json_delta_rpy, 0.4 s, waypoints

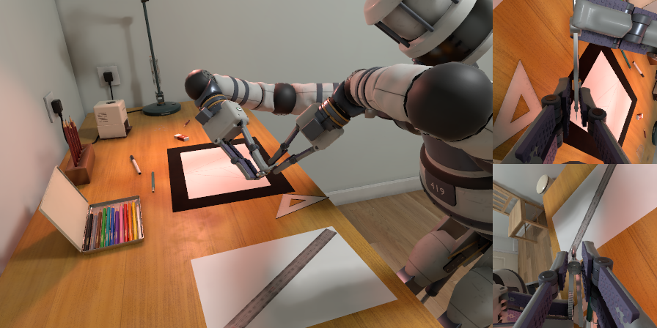R 480 -54 882, -32 74 -60, 69 -25 -68, 16. L 414 -103 862, 63 -32 -71, 47 -57 67, 10. Camera 633 573 1201, -19 -88 -43, -97 24 -6

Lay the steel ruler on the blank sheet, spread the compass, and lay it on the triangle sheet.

{"right": {"position": {"x": 0.0, "y": -0.1, "z": 0.1}, "grip": 0.07}, "left": {"position": {"x": -2.3, "y": 2.3, "z": 3.6}, "rotation": {"roll": -1.7, "pitch": 2.0, "yaw": -1.9}, "grip": 0.00}}
